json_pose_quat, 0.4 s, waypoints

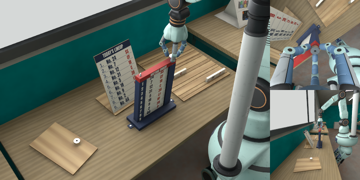R 352 42 292, -1 1 -100, -94 -33 0, 29, tips 0 -22 146, 20 11 146, -20 12 147. Base. Camera -317 796 1036, 55 -47 -69, -62 -78 3
{"arm": {"position": [0.352, 0.042, 0.292], "rotation": [0.000, -0.816, 0.578, 0.005], "gripper": 0.029, "thumb": [0.000, -0.022, 0.146], "index": [0.020, 0.011, 0.146], "middle": [-0.020, 0.012, 0.147]}, "base": [0.000, 0.000, 0.000]}

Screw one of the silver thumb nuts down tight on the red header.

{"arm": {"position": [0.352, 0.042, 0.290], "rotation": [-0.001, -0.953, 0.303, 0.005], "gripper": 0.032, "thumb": [0.000, -0.024, 0.146], "index": [0.021, 0.012, 0.146], "middle": [-0.021, 0.012, 0.147]}}
